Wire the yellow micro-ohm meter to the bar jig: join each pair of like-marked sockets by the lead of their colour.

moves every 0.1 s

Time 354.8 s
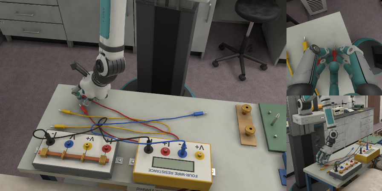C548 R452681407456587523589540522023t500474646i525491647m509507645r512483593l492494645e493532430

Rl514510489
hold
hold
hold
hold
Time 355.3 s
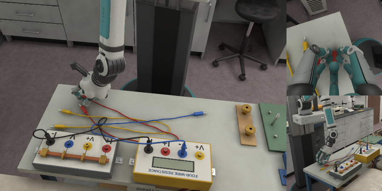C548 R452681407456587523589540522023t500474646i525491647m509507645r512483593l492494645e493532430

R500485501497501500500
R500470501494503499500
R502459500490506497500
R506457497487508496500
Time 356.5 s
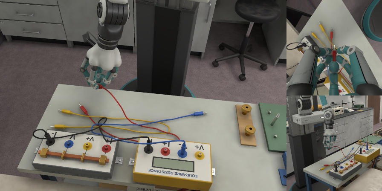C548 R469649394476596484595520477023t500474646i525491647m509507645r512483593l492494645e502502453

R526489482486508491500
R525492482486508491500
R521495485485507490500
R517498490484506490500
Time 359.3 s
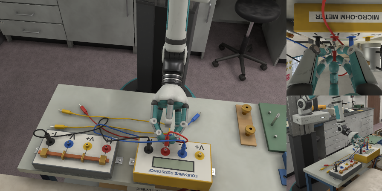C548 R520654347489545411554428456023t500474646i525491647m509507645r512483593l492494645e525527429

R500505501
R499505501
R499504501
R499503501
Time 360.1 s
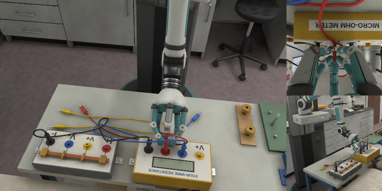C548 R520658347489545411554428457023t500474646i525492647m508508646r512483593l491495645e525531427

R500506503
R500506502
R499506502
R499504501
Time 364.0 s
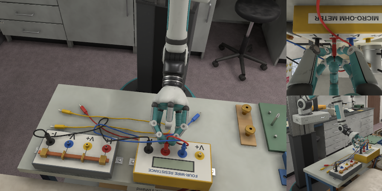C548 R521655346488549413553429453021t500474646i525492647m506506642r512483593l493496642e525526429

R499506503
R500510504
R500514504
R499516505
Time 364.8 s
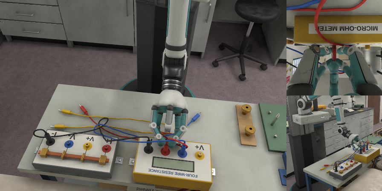C548 R521660347488547413553429454024t500474646i525492647m501513642r512483593l487504643e526531426

R499493500
R499489499l520501487
R499488499m490486488l516506488
R499491501
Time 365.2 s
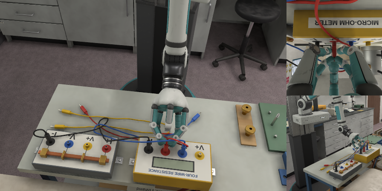C548 R520657346489549414553430453021t500474646i525492647m506505641r512483593l494496641e525528428

hold
hold
hold
hold
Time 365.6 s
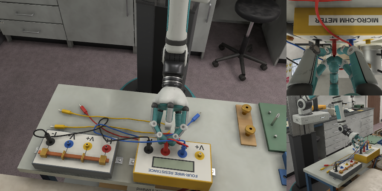C548 R520656346489549414553429453020t500474646i525492647m505504641r512483593l495497641e525527429

hold
Rm506508501l491497501
hold
Rm506508500l491497500
Rm507510504l488496504
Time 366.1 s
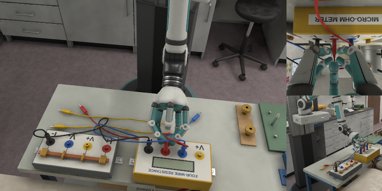C548 R520655346488549414553429453025t500474646i525492647m510510641r512483593l488495641e525527429

Rm503506505l493498505
Rm500502504l497500504
Rm498500503l501501503
hold
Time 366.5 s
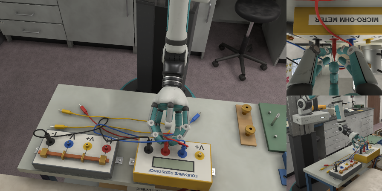C548 R520655346488549414553429453029t500474646i525492647m512515645r512483593l481494645e525527429

hold
hold
R501491513502498501500
R501483526505496502500
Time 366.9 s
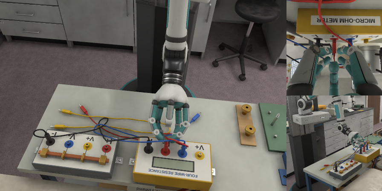C548 R521653349490551415555431452028t500474646i525492647m511515646r512483593l483494646e525525430

R492477534509494504500
R481478535512493506500
R469482529513492508500
R461487522513491509500
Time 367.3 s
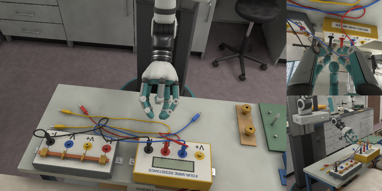C548 R512646363493564423566445448028t500474646i525492647m511515646r512483593l483494646e519510441

R457491517514491510500
R457492516514491511500
R459493516513490511500
R459495516512490511500
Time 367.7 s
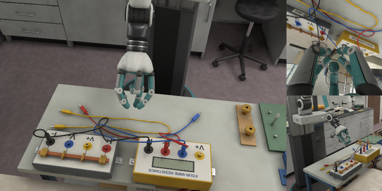C548 R494643370492576436580467450028t500474646i525492647m511515646r512483593l483494646e509503450

R459497515511490511500
R461498514511490511500
R462498514512490511500
R464498513512490511500
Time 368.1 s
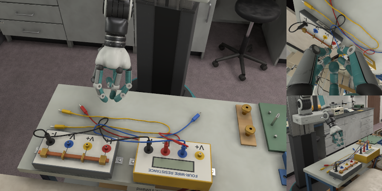C548 R477643376488585448591489460028t500474646i525492647m511515646r512483593l483494646e502501454

R472499510513492510500
R479500507515494509500
R479501508515494509500
R474502509514493509500
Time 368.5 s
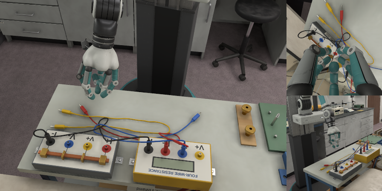C548 R467644380481592465595509470028t500474646i525492647m511515646r512483593l483494646e500501454

R470505511514491509500
R469507511514490509500
R469510511514490509500
R470511511513490509500
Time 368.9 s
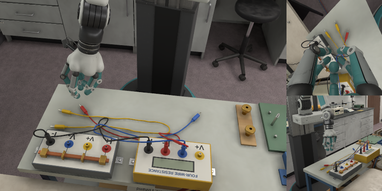C548 R454648385473594482596525488028t500474646i525492647m511515646r512483593l483494646e496505451

R471513511514490509500
R472514510514491509500
R474515509514491508500
R477516509515491507500
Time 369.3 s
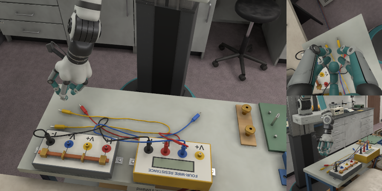C548 R442655389463593497593537508028t500474646i525492647m511515646r512483593l483494646e491512446

R481519508515491507500
R485522506514491507500
R492525503513491506500
R497525502511492504500
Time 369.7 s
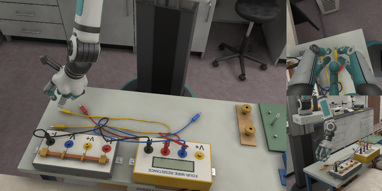C548 R437665391455589510587541528028t500474646i525492647m511515646r512483593l483494646e489523438

R500521501508494503500
R500515501506496502500
R500508501
hold
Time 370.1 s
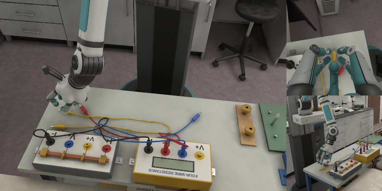C548 R436670391452587515584540536028t500474646i525492647m511515646r512483593l483494646e488530433

hold
hold
R500507501
R499515501
R499519501
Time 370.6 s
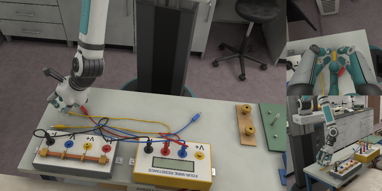C548 R436674391452587515584540535028t500474646i525492647m511515646r512483593l483494646e488533432

R499517501
R500514501
R500510501500499501500
R500505501
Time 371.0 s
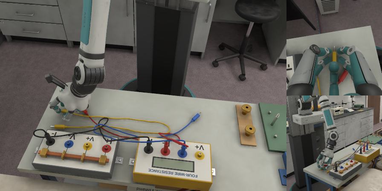C548 R436680391452586515584541536028t500474646i525492647m511515646r512483593l483494646e487538430

R500501501500500500500
Rm499500501l499501501
Rm498501502
Rm493493500l509504500
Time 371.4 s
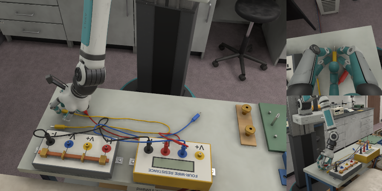C548 R436680391452586515584541536027t500474646i525492647m511514647r512483593l483494646e487538430

Rm490489494l514506494
hold
R499500501m493495495l507505495
Rl506506496
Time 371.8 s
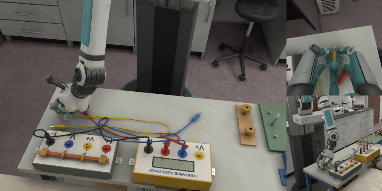C548 R436681391452586515584541536024t500474646i525492647m508509646r512483593l489496646e487539430

hold
Rl506505496
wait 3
Rm489485489l518506489
Rm489485488l518506488
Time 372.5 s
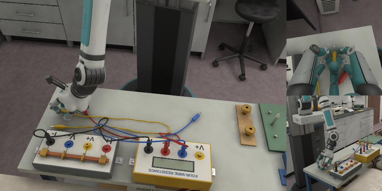C548 R436681391452586515584541536023t500474646i525492647m507509646r512483593l489496646e487538430

hold
Rm487489490l514509490
Rm486490490
hold
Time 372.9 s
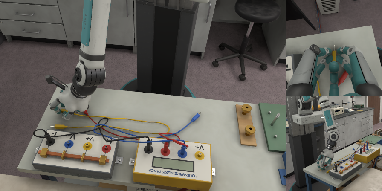C548 R436681391452586515584541536023t500474646i525492647m509507645r512483593l491494645e487539430

hold
hold
hold
R500485501497502499500
R500470501494504499500
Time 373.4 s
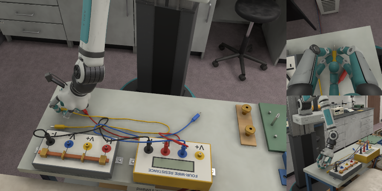C548 R436677391453587513585541533023t500474646i525492647m509507645r512483593l491494645e487537431

R504459500491506498500
R509457498488507496500
R517461495486507494500
R524470492486508492500
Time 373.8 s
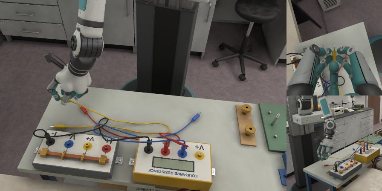C548 R442660389459591501590540517023t500474646i525492647m509507645r512483593l491494645e490520439

R529477489486508492500
R532481488486508491500
R535483488486508491500
R535483487486508491500
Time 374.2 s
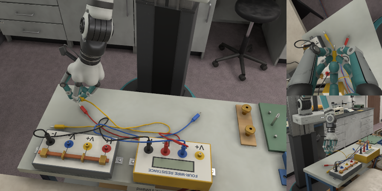C548 R456652383470594486595530498023t500474646i525492647m509507645r512483593l491494645e496511445

R536483486486508490500
R537485486487509490500
R538488486487509490500
R539491486487509489500
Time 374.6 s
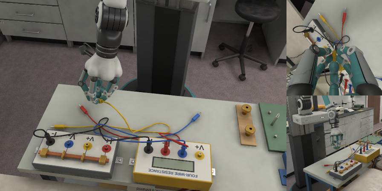C548 R473647376480594471597514481023t500474646i525492647m509507645r512483593l491494645e502505450

R537494486487508489500
R535497488487507490500
R531500490486506490500
R528501491485506490500
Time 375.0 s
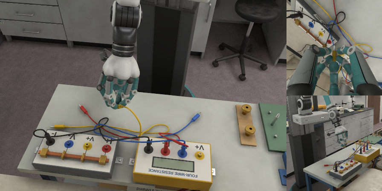C548 R487645369490588454595495470023t500474646i525492647m509507645r512483593l491494645e506503450

R535501489486507490500
R544500485487508489500
R549499482488509488500
R550499482489509488500
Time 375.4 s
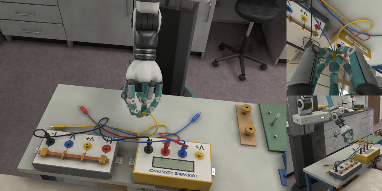C548 R506645362496579439588474461023t500474646i525492647m509507645r512483593l491494645e512505447

R549497482488508489500
R549495482488508489500
R548493482487508489500
R548492482486508489500
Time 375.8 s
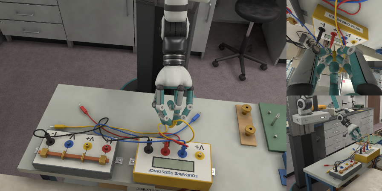C548 R527643353499568426577453457023t500474646i525492647m509507645r512483593l491494645e523508443

R548491482485508489500
R547492482486508490500
R541497484486508491500
R532505487487509491500
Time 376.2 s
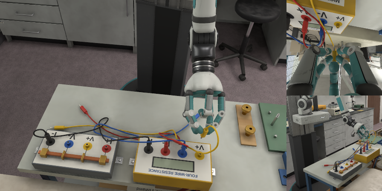C548 R546641345498551414564435459023t500474646i525492647m509507645r512483593l491494645e535514439

R515517493491510493500
R499525498495510496500
R492524501497508498500
R492518502498505499500
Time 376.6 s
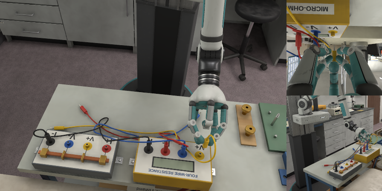C548 R546651343489545411555428457023t500474646i525492647m509507645r512483593l491494645e542526433

R495509502
hold
hold
hold
R499500501
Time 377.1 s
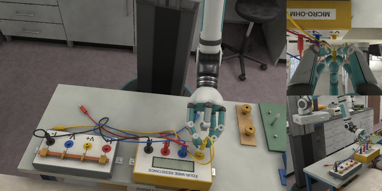C548 R545652343488545411554428456023t500474646i525492647m509507645r512483593l491494645e543528431

R499502501
R498504502
R498505502
R499505502
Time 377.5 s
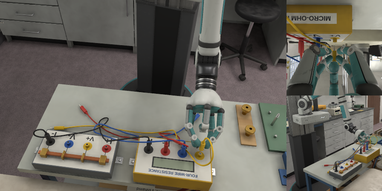C548 R545655343488545411554428456023t500474646i525492647m509507645r512483593l491494645e543530430

R499504501
R500503501
R499504501
R500504501
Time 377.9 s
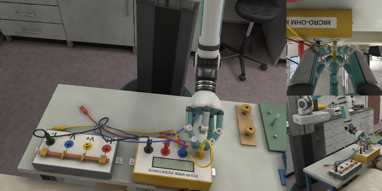C548 R545657343488545411554428456023t500474646i525492647m509507645r512483593l491494645e543532429

R500504501
R500505502
R499505503
R499505503
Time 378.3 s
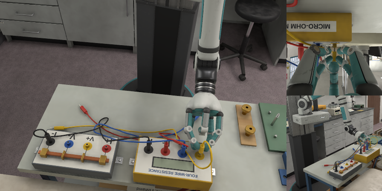C548 R545659344488545411554428457023t500474646i525492647m507509645r512483593l490496646e543533429

R499506502
R500506502
R500505502
hold
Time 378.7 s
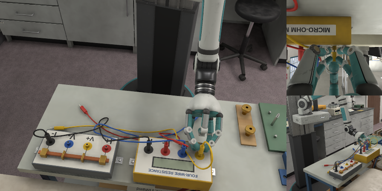C548 R545660344488544411554428457023t500474646i525492647m506510646r512483593l489497646e544535428

hold
Rm502504499l496499499
Rm506508500l491497500
Rl491497500
Ri501499500m507507500l491496500
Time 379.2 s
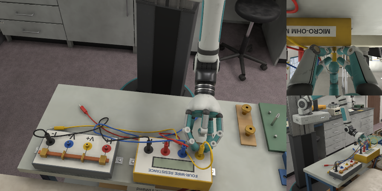C548 R545661344488545411554428456028t500474646i524493647m510515645r512483593l483495645e544535428

R499499501i502497500m503503500l496498500
Ri503496500m500500501l500500501
Ri504495501m498498501l502501501
Ri504494501
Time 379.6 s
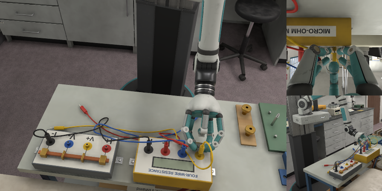C548 R545661344488545411554428456030t500474646i524493646m512518646r512483593l479494646e544535428

Ri505494502
Ri505494503
Ri505494503
R499500502500500500500
R499499502
R499494501502500500500i503496502
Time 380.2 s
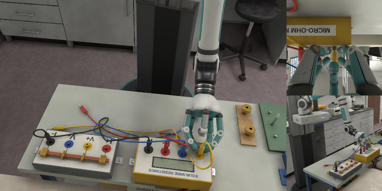C548 R545660344489545412554428456029t500474646i526490648m511516646r512483593l481494646e544535428

R499489500503500500500i502497501
R498485499503500500500i499501499
R498487499503500499500i497503498
R499492499i498504498m501500500
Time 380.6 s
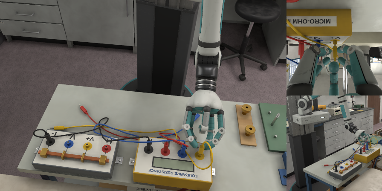C548 R545656343489549414553429453029t500474646i526490648m511516646r512483593l481494646e542529430

R500496500m501500501
hold
Ri499500500
Rm494492500l509503500
Rm489485491l516505492
